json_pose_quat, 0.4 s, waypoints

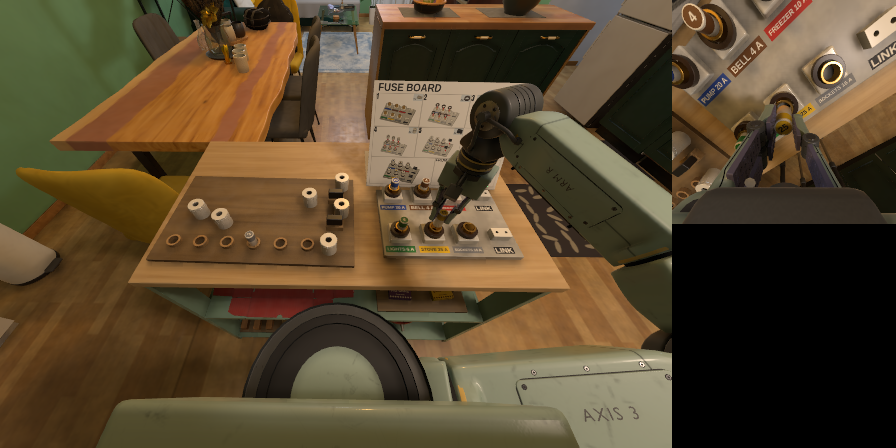R 578 -252 115, 0 0 -100, -64 -77 0, 20. Base. Head 1 53. Camera 230 1 536, 60 1 -80, 1 -100 0
{"arm": {"position": [0.578, -0.252, 0.115], "rotation": [0.001, 0.941, -0.339, 0.000], "gripper": 0.020}, "base": [0.000, 0.000, 0.000], "head": [0.014, 0.932]}

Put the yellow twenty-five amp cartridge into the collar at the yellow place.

{"arm": {"position": [0.578, -0.252, 0.105], "gripper": 0.015}}
